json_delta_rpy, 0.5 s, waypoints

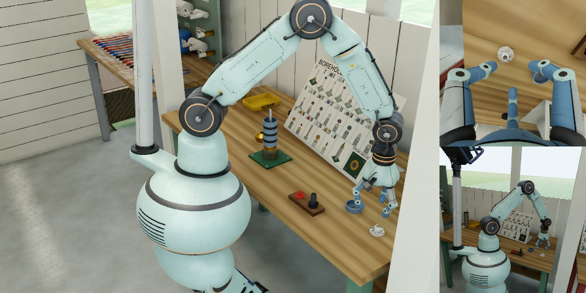R 239 -406 82, 0 1 -100, 43 90 1, 62, tips 0 -39 146, 34 19 146, -33 19 146. Base. Camera -788 -853 880, 60 63 -49, 70 -71 -6

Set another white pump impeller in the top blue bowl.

{"arm": {"position": {"x": -4.9, "y": -20.1, "z": -8.0}, "rotation": {"roll": -0.7, "pitch": 0.1, "yaw": 0.0}, "index": {"index_x": -0.2, "index_y": -0.2, "index_z": 0.0}, "middle": {"middle_x": -0.4, "middle_y": 0.1, "middle_z": 0.0}}}
